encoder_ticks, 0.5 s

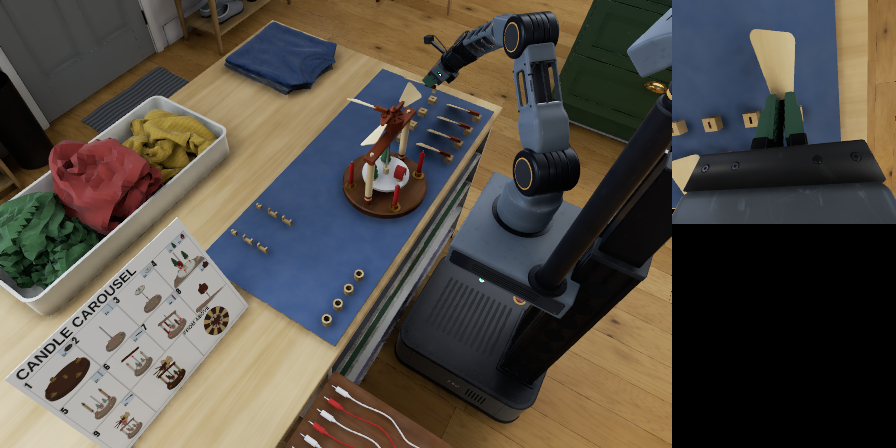R joints 46 43 90 45 32 -83, 513 -367 98, 52 0 -85, 1 -100 1, 7. Torso joints 474. Base. Camera 66 910 1083, 32 -50 -81, -84 -54 0
2570,2537,3074,2561,2408,1109,7,474,0,0,2048

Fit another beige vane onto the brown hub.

2482,2333,3241,2477,2395,1169,0,474,0,0,2048
